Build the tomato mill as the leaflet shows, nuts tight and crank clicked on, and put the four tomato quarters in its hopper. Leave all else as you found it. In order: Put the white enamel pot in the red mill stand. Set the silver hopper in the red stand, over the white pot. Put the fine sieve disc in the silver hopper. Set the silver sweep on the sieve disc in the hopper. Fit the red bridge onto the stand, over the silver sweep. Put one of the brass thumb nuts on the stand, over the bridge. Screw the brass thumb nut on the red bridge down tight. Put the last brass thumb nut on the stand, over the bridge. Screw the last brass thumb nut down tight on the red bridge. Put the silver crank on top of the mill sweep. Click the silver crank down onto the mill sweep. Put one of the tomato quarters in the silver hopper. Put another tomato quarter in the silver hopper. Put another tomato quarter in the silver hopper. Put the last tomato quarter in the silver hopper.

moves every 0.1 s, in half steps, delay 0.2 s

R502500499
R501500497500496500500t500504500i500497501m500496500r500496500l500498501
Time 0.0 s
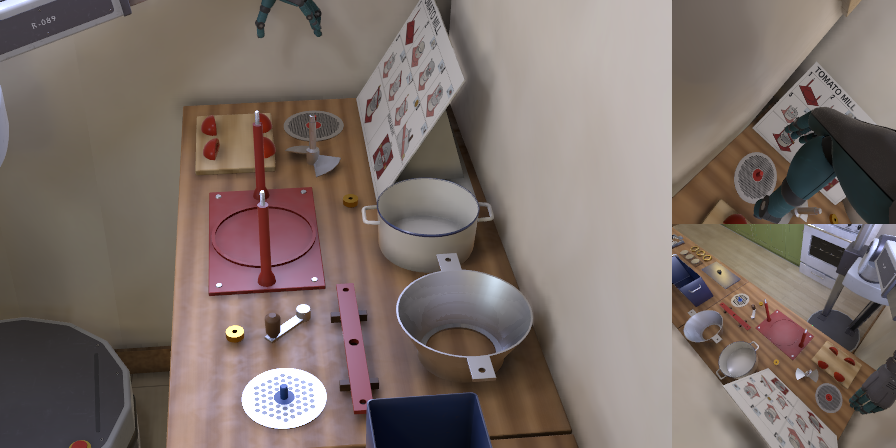C536 R476738749500600499598500519093t515490622i521603619m504605623r487605619l472601598e428692729

R503500496500488500500t500507500i500494502m500493500r500493500l500495503
R503500496500480500500t500510500i500491503m500490500r500490500l500493504
R502500495500472500500t500510500i500490503m500489500r500490500l500494503
R502498495500468500500t500511500i500489502m500489500r500490500l501493503
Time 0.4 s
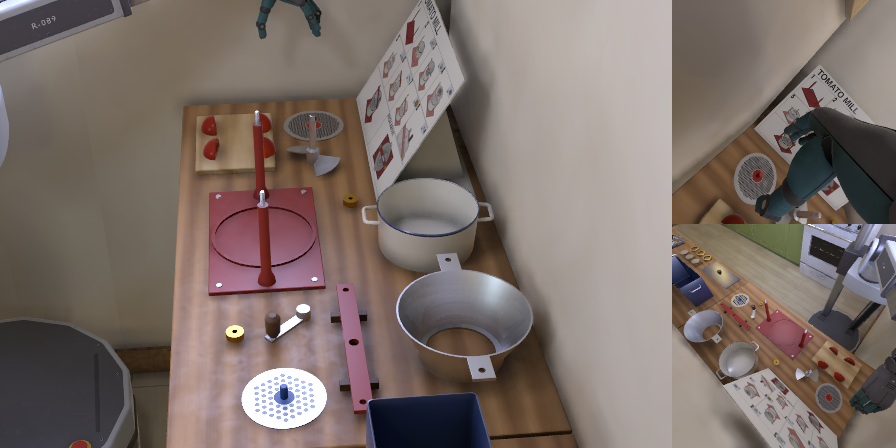C536 R476738749500600499597500526089t515495622i521599620m504600623r488600620l472598600e429692728

R503498494500466500500t500511500i500489501m500489500r500489500l501492503
R503500494501466502500t500510500i500489501m500489500r500489500l501491503
R503500494501468502500t500507500i500490500m500489500r500489500l500490503
R502500495502468499500t500506500i500489500m500489500r500490500l500490502
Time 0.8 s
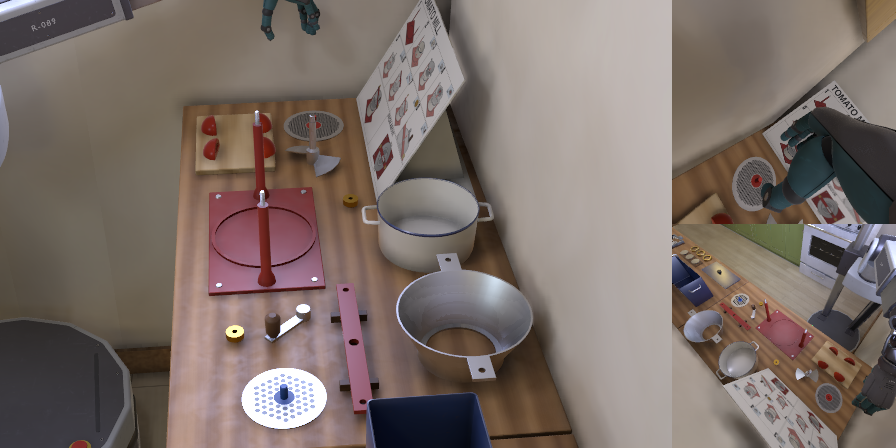C536 R476738748500600499587500549062t515509622i521585623m504586623r488586620l472589604e431692722

R502500495502468499500t500505500i500491500m500489500r500489500l500490502
R502500495501474502500t500506500i500496500m500495500r500495500l500492501
R503500496501482502500t500507500i500496500m500496500r500496500
R503500496500490500500t500508500
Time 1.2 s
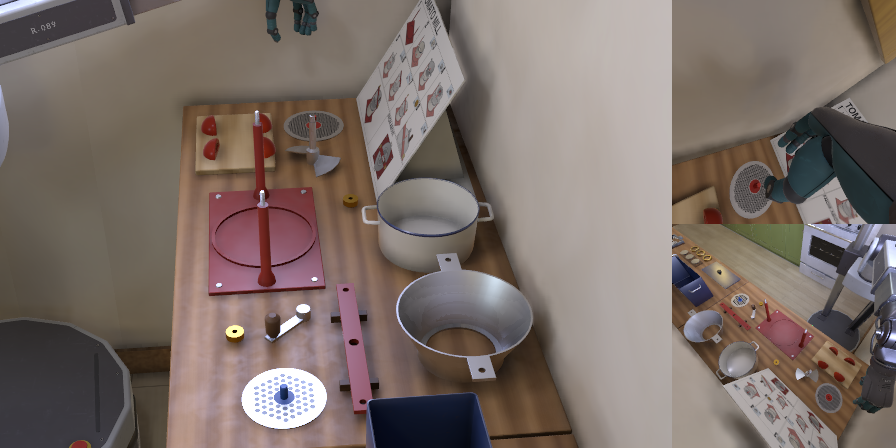C536 R477738748500600500573500568041t515516622i521573623m504572623r488573620l472576607e435692717

Rt501512497i500490499m500494499l500499500
Rt500500499i500499500m500499500
Rt500501500i500501500
Rt499498501i500504500m500502500
